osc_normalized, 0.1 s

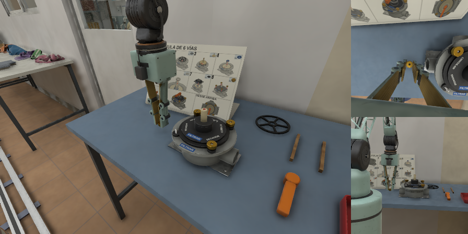R 638 -108 63, -1 -1 -100, -8 -100 1, 22. Base. Camera 276 -490 406, 64 55 -54, 62 -78 -6

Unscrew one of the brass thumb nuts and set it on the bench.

[0.001, 0.002, -0.026, 0.002, 0.002, -0.115, 0.86, 0.000, 0.000, 0.000]
